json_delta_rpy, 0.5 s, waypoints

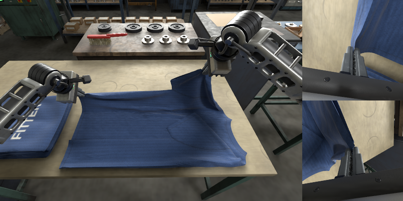R 546 -201 1026, 47 0 -88, 88 -1 47, 3. L 545 301 904, 50 -1 -87, -87 1 -50, 3. Base. Head 0 49. Camera 118 0 1346, 66 0 -75, 0 -100 0

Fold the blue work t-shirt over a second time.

{"right": {"position": {"x": 2.3, "y": -0.2, "z": -4.5}, "rotation": {"roll": 0.0, "pitch": -0.2, "yaw": 0.0}, "grip": 0.00}, "left": {"position": {"x": 2.3, "y": 0.1, "z": -3.9}, "rotation": {"roll": 0.0, "pitch": -0.1, "yaw": 0.0}, "grip": 0.00}, "base": {"forward": -0.2, "left": 0.0, "turn_left": 0.0}}
